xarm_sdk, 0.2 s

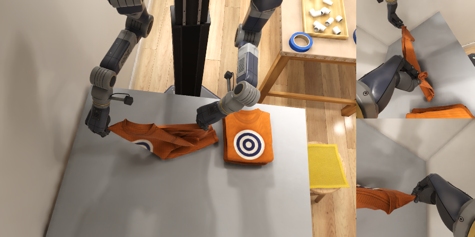R 339 -362 934, 0 0 -100, 89 -45 0, 0, tips 14 73 108, 20 46 121, 5 36 119, -13 47 122, -28 49 110. L 321 22 930, 0 0 -100, -9 100 0, 1, tips 14 -34 124, 21 -50 125, 3 -50 126, -13 -49 123, -27 -49 109. Base. Camera 709 -101 1890, -39 2 -92, 7 100 -1
right.set_servo_cartesian([338.5, -362.5, 934.0, -179.8, 0.1, 62.9])
right.set_gripper_position(0)
right.move_thumb(13.7, 73.0, 108.4)
right.move_index(20.4, 45.8, 120.7)
right.move_middle(5.3, 35.8, 118.6)
right.move_ring(-12.9, 47.2, 121.9)
right.move_little(-27.5, 48.6, 109.6)
left.set_servo_cartesian([321.3, 22.4, 929.5, -179.9, 0.0, -174.6])
left.set_gripper_position(10)
left.move_thumb(14.5, -33.6, 124.3)
left.move_index(21.2, -49.8, 125.5)
left.move_middle(3.3, -49.6, 125.6)
left.move_ring(-13.1, -49.3, 123.1)
left.move_little(-27.1, -49.1, 108.7)
base.move(0.0, 0.0, 0.0)

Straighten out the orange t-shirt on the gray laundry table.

right.set_servo_cartesian([332.5, -361.7, 933.4, -179.8, 0.2, 63.0])
right.move_thumb(19.6, 77.3, 105.2)
right.move_index(19.2, 35.9, 114.8)
right.move_middle(5.0, 35.7, 117.9)
right.move_ring(-12.9, 47.2, 122.0)
right.move_little(-27.4, 48.6, 109.6)
left.set_servo_cartesian([324.7, 34.1, 930.1, -180.4, 0.1, -174.1])
left.set_gripper_position(0)
left.move_thumb(21.6, -79.0, 98.7)
left.move_index(17.9, -23.0, 110.5)
left.move_middle(5.5, -36.3, 117.9)
left.move_ring(-11.1, -41.3, 119.1)
